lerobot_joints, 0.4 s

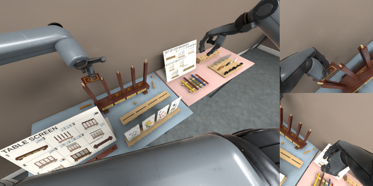R joints -13 87 35 114 97 -75 0, 490 -439 453, 0 0 -100, 94 35 0, 20, tips 17 29 124, 25 65 125, 6 65 125, -13 40 67. L joints 89 74 -82 112 -116 75 -105, 555 168 344, 0 8 -100, -97 -24 -1, 0, tips 17 -38 123, 24 -54 124, 6 -53 124, -14 -42 56. Torso joints 758. Base. Head -12 55. Camera 121 -15 722, 56 -12 -82, -21 -98 0
{"right_j1.pos": -13.0, "right_j2.pos": 87.0, "right_j3.pos": 34.8, "right_j4.pos": 113.9, "right_j5.pos": 96.8, "right_j6.pos": -74.6, "right_j7.pos": -0.1, "right_grip.pos": 21, "right_thumb_x.pos": 16.6, "right_thumb_y.pos": 28.7, "right_thumb_z.pos": 123.8, "right_index_x.pos": 25.1, "right_index_y.pos": 65.0, "right_index_z.pos": 124.5, "right_middle_x.pos": 5.6, "right_middle_y.pos": 65.0, "right_middle_z.pos": 124.5, "right_ring_x.pos": -13.1, "right_ring_y.pos": 40.3, "right_ring_z.pos": 66.9, "left_j1.pos": 89.3, "left_j2.pos": 73.6, "left_j3.pos": -81.6, "left_j4.pos": 111.5, "left_j5.pos": -115.7, "left_j6.pos": 75.4, "left_j7.pos": -104.9, "left_grip.pos": 0, "left_thumb_x.pos": 16.7, "left_thumb_y.pos": -38.1, "left_thumb_z.pos": 122.6, "left_index_x.pos": 24.1, "left_index_y.pos": -53.8, "left_index_z.pos": 123.9, "left_middle_x.pos": 5.6, "left_middle_y.pos": -52.6, "left_middle_z.pos": 124.4, "left_ring_x.pos": -13.5, "left_ring_y.pos": -42.3, "left_ring_z.pos": 56.5, "t1.pos": 757.9, "forward.pos": 0.0, "left.pos": 0.0, "turn_left.pos": 0.0, "pan.pos": -11.9, "tilt.pos": 55.0}

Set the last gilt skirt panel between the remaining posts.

{"right_j1.pos": -13.0, "right_j2.pos": 87.0, "right_j3.pos": 34.7, "right_j4.pos": 113.8, "right_j5.pos": 96.9, "right_j6.pos": -74.6, "right_j7.pos": -0.1, "right_grip.pos": 21, "right_thumb_x.pos": 16.8, "right_thumb_y.pos": 28.0, "right_thumb_z.pos": 124.1, "right_index_x.pos": 25.5, "right_index_y.pos": 65.0, "right_index_z.pos": 124.5, "right_middle_x.pos": 5.6, "right_middle_y.pos": 65.8, "right_middle_z.pos": 124.6, "right_ring_x.pos": -13.2, "right_ring_y.pos": 40.3, "right_ring_z.pos": 66.6, "left_j1.pos": 88.5, "left_j2.pos": 73.3, "left_j3.pos": -82.0, "left_j4.pos": 111.7, "left_j5.pos": -116.7, "left_j6.pos": 74.9, "left_j7.pos": -104.3, "left_grip.pos": 0, "left_thumb_x.pos": 21.6, "left_thumb_y.pos": -68.2, "left_thumb_z.pos": 106.9, "left_index_x.pos": 23.1, "left_index_y.pos": -38.4, "left_index_z.pos": 116.8, "left_middle_x.pos": 5.6, "left_middle_y.pos": -36.1, "left_middle_z.pos": 114.4, "left_ring_x.pos": -13.3, "left_ring_y.pos": -41.5, "left_ring_z.pos": 56.9, "t1.pos": 757.9, "forward.pos": 0.0, "left.pos": 0.0, "turn_left.pos": 0.0, "pan.pos": -12.0, "tilt.pos": 55.0}
